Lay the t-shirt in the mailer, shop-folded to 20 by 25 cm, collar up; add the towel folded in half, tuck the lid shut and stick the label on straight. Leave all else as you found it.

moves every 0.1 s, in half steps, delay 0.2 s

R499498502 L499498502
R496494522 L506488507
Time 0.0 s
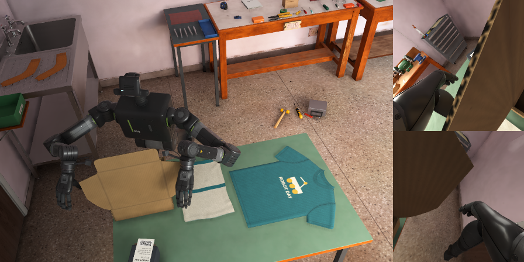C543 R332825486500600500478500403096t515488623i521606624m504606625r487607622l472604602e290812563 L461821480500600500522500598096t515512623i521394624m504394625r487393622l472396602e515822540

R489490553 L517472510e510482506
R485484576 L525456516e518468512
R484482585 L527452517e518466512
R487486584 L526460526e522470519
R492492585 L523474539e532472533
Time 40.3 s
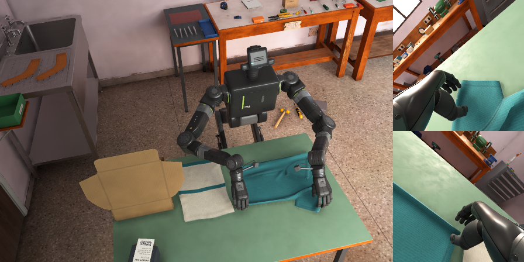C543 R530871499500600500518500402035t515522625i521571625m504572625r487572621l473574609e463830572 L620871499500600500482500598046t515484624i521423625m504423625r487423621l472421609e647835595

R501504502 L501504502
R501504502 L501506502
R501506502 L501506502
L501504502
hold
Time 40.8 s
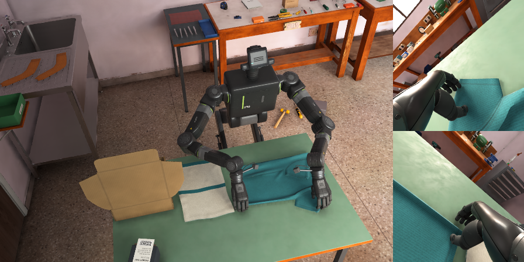C543 R530872499500600500518500402035t515522625i521571625m504572625r487572621l473574609e463831572 L620873499501600500482500598046t515484624i521423625m504423625r487423621l472421609e647836595

hold
R501502504t500507499i500496500m500495500r500495500l500495500 L501502504t500495500i500505500m500505500r500505500l500504500
R502502506t500507500 L500502506
R500502506i500496500m500495500r500495500l500495500 Li500505500m500505500r500505500l500504500
R500502506t501505500i500496500m500495500r500495500l500495500 L500502506t500496500i500505500m500505500r500505500l501504500
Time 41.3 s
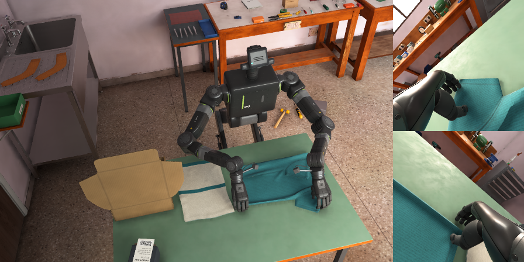C543 R530873500500600500518500402028t514525624i521568625m504568625r487568621l472570609e463831572 L620873499501600500482500598040t515481624i521426625m504427625r487426621l472424609e647836595

R500502506t501506500i500496500m500495500r500495500l500495500 L500502506t500496500m500505500r500505500l501505500
R500502506i500496500m500495500r500495500l500495500 L500502508t500495500i500505500m500505500r500505500l500505500
R498502507t501506500i500496500m500495500r500495500l500495500 Lt501495500i500505500m500505500r500505500l500504500
Rt500506499i500496500m500495500r500495500l500495500 L502502506t501495500i500505500m500505500r500505500l500505500
R500504506t500506499i500496500m500495500r500495500l500495500 L500504506t500495500i500505500m500505500r500505500l500505500
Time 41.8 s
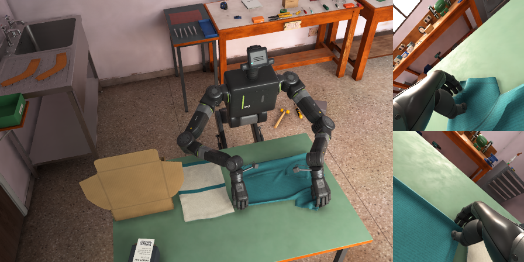C543 R530873501500600500518500402015t515531625i521562625m504560625r487560621l472563609e462831573 L620873500501600500482500598028t515476625i521433625m504434625r487434621l472430609e648837596

R500504506t500506500i500496500m500495500r500495500l500495500 L500504506t500494500i500505500m500505500r500505500l500505500
R498502507i500495500m500495500r500495500l500494500 L500504506t500494500i500505500m500505500r500505500l500506500
Rt501505500i500495500m500494500r500495500l500494500 L502504506t501494500i500505500m500505500r500505500l500506500
R499504504t501507500i500495500m500494500r500495500l501494500 L502504506t501493500i500505500m500505500r500505500l500506500
Rt500508500i500495500m500494500r500495500l501495500 Lt500493500i500505500m500505500r500505500l500506500
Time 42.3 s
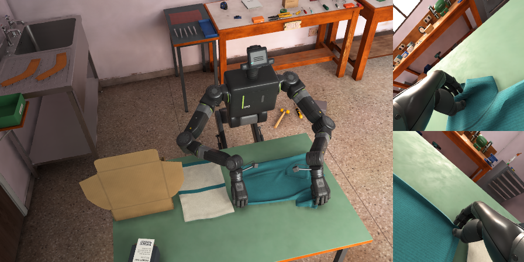C543 R530872502500600500518500402003t515537625i521557625m504554626r487553622l472555609e461831573 L620873501501600500482500598015t514471625i521439625m504441625r487441622l472438610e648837596

Rt500507499i500494499m500495499r500496500 Lt500493500i500505500m500505500r500505500l500506500
Rt500503498i500493498 L501504502t500492499i500506500m500505500r500505500l500506500
Rt501513496m501494497 Lt500492499i500506500m500506500r500505500l501506500
Rt503532489i498487495m501491495 Lt500491499i500507499m500506499r500505500
Rt506546478i497480490m502487492 Lt501488497i499506498m500503498
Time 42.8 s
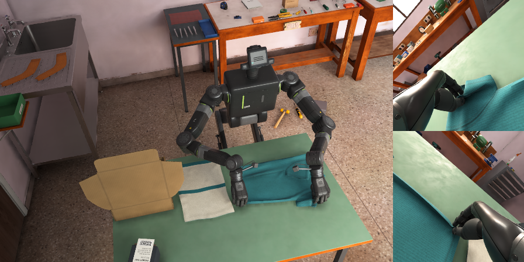C543 R530872502500600500518500402000t515538626i522552626m504550627r487547622l473549609e461831573 L620873501501600500482500598001t515464625i521447626m504449626r487450622l472449610e648837597

Rt507550473i497477488m502485491 Lt503472489i498515494m501508496
Rt507547473 Lt505458478i497522489m501513493
Rm504486492 Lt507454473i497525487m501514492
Rm503485492
Lt506455474
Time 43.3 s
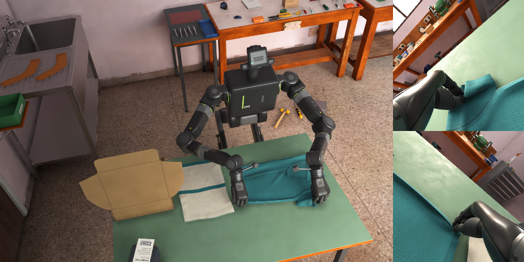C543 R530872502500600500518500402000t514544625i522552626m502550627r487547622l473549609e461831573 L620873501501600500482500598000t515462626i521449626m506450626r487453622l473451610e648837596

Li496525487
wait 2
R499504502
hold
R499500504 L501498504
R497496505 L500490506
R497494505t506544474 L500484508
R497490505 L500480508
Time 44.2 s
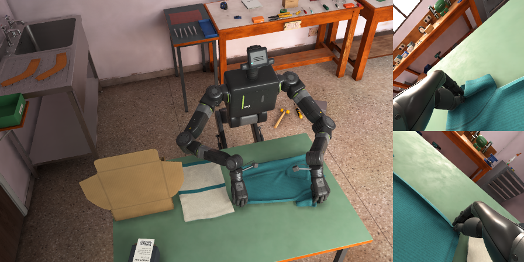C543 R530872502500600500518500402000t515545625i522552626m504551627r487547622l473549609e461831573 L620873502501600500482500598000t515461625i522448626m505450626r487453622l473451610e648837597

R500488506 L500478508
R500486506 L499478511
R500488506498500499500 L498478517498500501500
R500488508494500500500 L496474524496502499500e522496511
R499490511494500500500 L495472528494502500500
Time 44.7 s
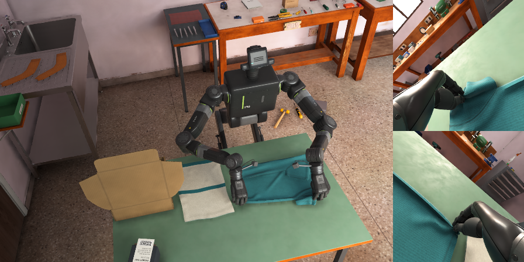C543 R529870503500600500518500402000t515545625i522552626m504551627r487547622l473549609e460830574 L619868504501600499481501598000t515461625i522448626m505450626r487453622l473451610e651836597

R499490511494500500500 L496472530494500500500
R498490509493500498500 L495472528494500500500
R501492510493500498500 L495472528494500500500
R499492511493500498500 L495472528493500498500
R498490509494500500500 L495472528493500498500
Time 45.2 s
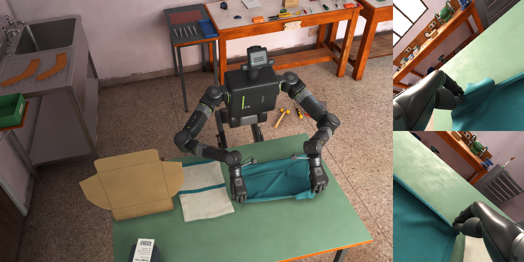C543 R529868505501600494518494402000t515545625i522552626m504551627r487547622l473549609e457830575 L618861510501600494482507598000t515461625i522448626m505450626r487453622l473451610e656836601

R498490509494500500500 L495472528494500500500
R499490511494500500500 L495472528494500500500
R499492511493500498500 L496472530496500499500
R498490509493500498500 L495472528496500499500
R500494506 L498482517
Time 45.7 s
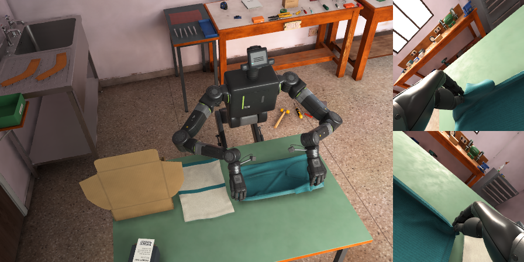C543 R529866506502599489518489402000t515545625i522552626m504551627r487547622l473549609e456830576 L617855516502599488482512598000t515461625i522448626m505450626r487453622l473451610e659836603

hold
L501498502500500500500
hold
hold
hold
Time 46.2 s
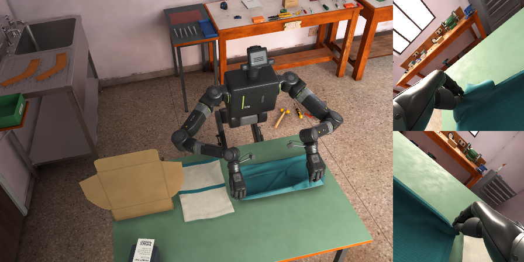C543 R529866507503599487518486403000t515545625i522552626m504551627r487547622l473549609e454831577 L617852519503599486482514597000t515461625i522448626m505450626r487453622l473451610e661836605

hold
R501496502
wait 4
R499496511496500501500 L498498515496500499500
R498496517494500500500 L495498528494500500500
R497496521493500498500 L495498536493500498500
R499496519493500498500 L495498536493500498500
R496496518491500498500 L495500535493500498500e515504519
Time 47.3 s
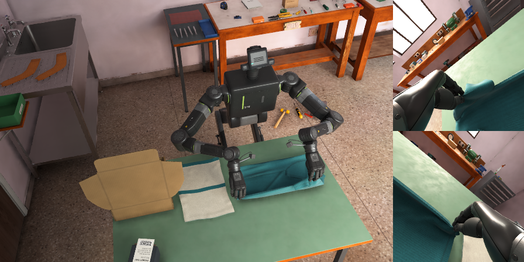C543 R529865509503599484518484403000t515545625i522552626m504551627r487547622l473549609e453831579 L616852522503599484482516597000t515461625i522448626m505450626r487453622l473451610e663837607

R498496517 L493500535494500500500
R499496519494500500500 L495498535494500500500
R497496519494500500500 L495498535494502500500
R497496519491500498500 L497498534493500498500
R498496517493500498500 L495500535493500498500
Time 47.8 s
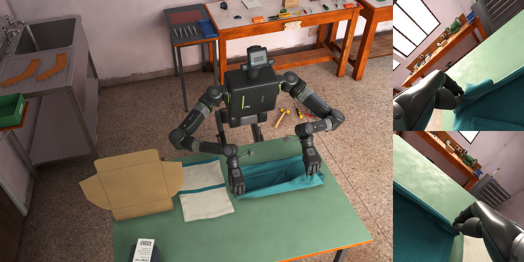C543 R528865512504598479518479404000t515545625i522552626m504551627r487547622l473549609e450831581 L615852529504598478482522596000t515461625i522448626m505450626r487453622l473451610e666838611

R498500517493500498500 L494506533494500500500
R498502515494500500500 L495514528494500500500
R498502515494500500500 L495518528494500500500
R500502515494500500500 L497518528496500499500
R498504517493500498500 L497518528496500499500
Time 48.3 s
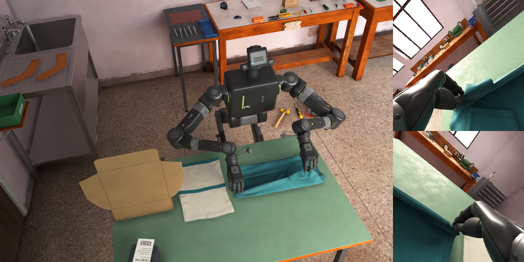C543 R527865516505596473517473405000t515545625i522552626m504551627r487547622l473549609e447832584 L613854537505596473482528594000t515461625i522448626m505450626r487453622l473451610e668841616

R498504517493500498500 L495518526493500498500
R498504515494500500500 L495518528493500498500
R498504515494500500500 L497518528494500500500
R499504513 L498518523496500499500e509506518
R501504510496500499500 L496518518
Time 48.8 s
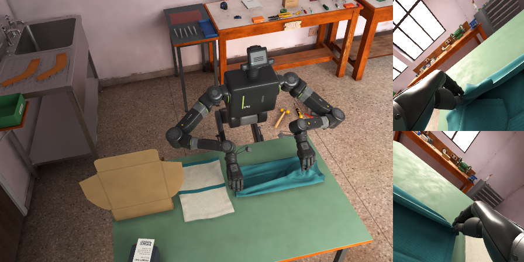C543 R527866519506595468517467407000t515545625i522551626m504551627r487547622l473549609e445833586 L612859543507594468483533593000t515461625i522448626m504450626r487453622l473451610e670845621

R505504509e495464489 L498518515498500499500
R502504508e493422475 L498518515
R500500506e497394468 L498518517498500501500
R493502506e501398473 L496518516496502501500
R491500505500502500500e500432485 L498518515
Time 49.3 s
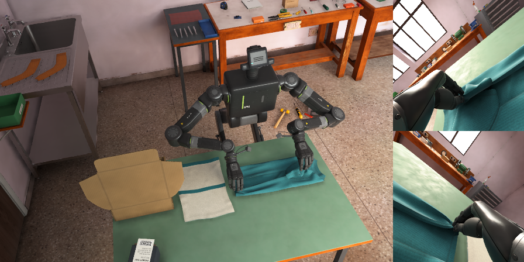C543 R527868521506593465517464408000t515545625i522551626m504551627r487547622l473549609e444827585 L612864547507593465483535592000t515461625i522448626m504450626r487453622l473451610e671847625

Re500470494 L498516515498500499500
R499498502 L499508511
hold
L501498502
hold
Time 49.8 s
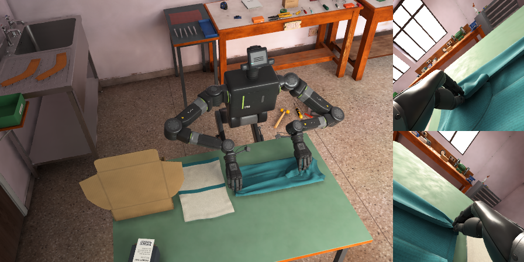C543 R526868522506593465516464408000t515545625i522551626m504551627r487547622l473549609e444813582 L611868550507593463483537591000t515461625i522448626m504450626r487453622l473451610e672849629

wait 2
R501500502504500501500
R501504504509500502500 L501500502502500499500
R501504504511498501500 L501502502502500501500
R501504502511498501500 L501502504502500501500
R501504502511500503500 L499502504502500501500
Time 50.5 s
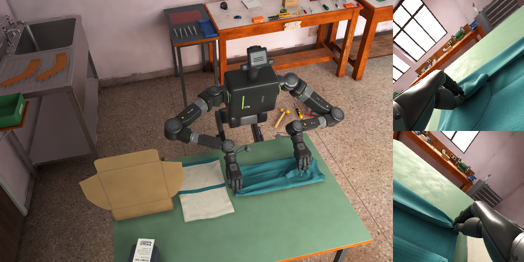C543 R526869522506594468516467407000t515545625i522552626m504551627r487547622l473549609e445813581 L611868550507593464483537591000t515461625i522448626m504450626r487453622l473451610e672849629

R501504504511500503500 L499500504504500499500
hold
hold
hold
R499498504502500499500t506538479i497481491m501487492r500502500l499502500 L499498504501500502500t505461479i497522490m500511494r500498500l499498500
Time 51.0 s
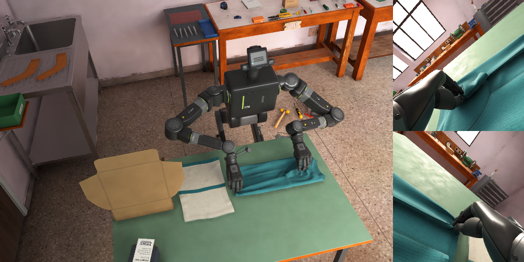C543 R526870523504597476518476405000t515546625i522552626m504551627r487547622l473549609e445811580 L611869551507594466483534592000t515461625i522448626m504450626r487453622l473451610e672849628

R500498506t503515492i499496497m500501497r500512501l498511501 L500498506t502483492i498505497m500497498r500492500l498489501
R498496509t501487500i500515501m501515499r499521501l498521501 L500498508t501510499i499486500m501482500r498474502l498476501
R498496509502500501500t502479500i499517500m501521500r500521500l500520500 L499496511502500499500t501521500i500479499m501477501r499473501l500476500
R498496509t502472500i498519499m501518499l501511499 L499496511t501525500i500479498m501481499r501483499l502485499
R500496508t500483500i499510499m501509499r501507499l502507499 L498496509502500501500t500515500i500488499m500491499l502494498
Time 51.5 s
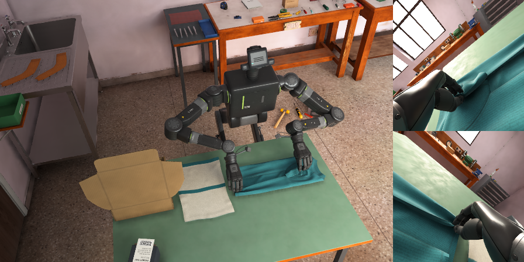C543 R526870524504597477518477404003t515542624i522560626m504560626r487563623l471564611e445811581 L611869552506594467483534593007t515462624i521440626m504439626r486436623l470434611e672849629

R500498508t499494500i500504500m501502499 L500498508t500504500i500497500r501499499l501498499
R498496509502500499500m500499500 L500498508502500499500
R498496509t500501500i500499500 L498498509502500499500
R498494509502500501500 L498496509i500501500
R498490509504500501500 L500488508504500501500
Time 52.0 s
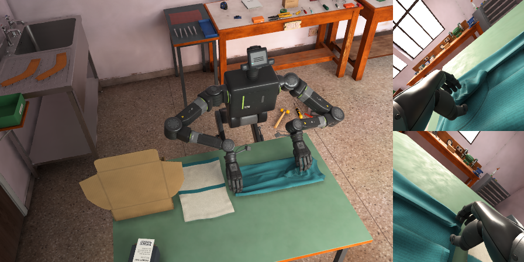C543 R526870526504598479518479404037t515521625i521573625m504572625r487573621l473574609e444811581 L611869554506595469483532593041t515481624i521425625m504426625r487425622l473423609e672849629

R500482508506500500500 L505482509509500502500
R500478506506500500500 L505478509511500501500
R500478506507500502500 L505478509511500501500
R500478506507500502500 L505478509509500502500
R500474506507500502500 L505476509509500504500
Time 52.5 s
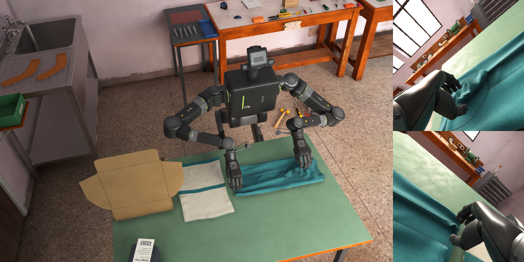C543 R526867527503598483518483403036t515521624i521572625m504572625r487573621l473574609e444809581 L611866556505597474483526595040t515481625i521425625m504426625r487425622l473423609e672848627

R499462504509500502500 L512466505513500503500
R501448502511500501500 L518452499515500502500e507464481
R500440500513500503500 L523444494515500502500e509458479
R500438500513500503500 L523442494513500503500
R501440502513500503500 L522444496513500503500
